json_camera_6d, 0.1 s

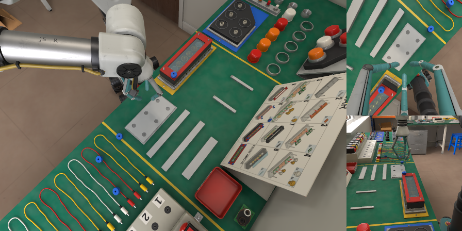R -94 -74 658, 1 35 94, -85 -49 20, 36, tips 0 -24 199, 21 12 200, -21 12 200. Base. Camera 1483, -1 -36 -93
{"arm": {"position": [-0.094, -0.074, 0.658], "rotation": [-0.532, 0.795, -0.291, -0.847, -0.494, 0.197], "gripper": 0.036, "thumb": [0.000, -0.024, 0.199], "index": [0.021, 0.012, 0.200], "middle": [-0.021, 0.012, 0.200]}, "base": [0.000, 0.000, 0.000]}

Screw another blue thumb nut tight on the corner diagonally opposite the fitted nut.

{"arm": {"position": [-0.124, -0.043, 0.647], "rotation": [-0.046, 0.936, -0.348, -0.999, -0.040, 0.026], "gripper": 0.036, "thumb": [0.000, -0.024, 0.199], "index": [0.022, 0.012, 0.200], "middle": [-0.021, 0.012, 0.200]}, "base": [0.000, 0.000, 0.000]}
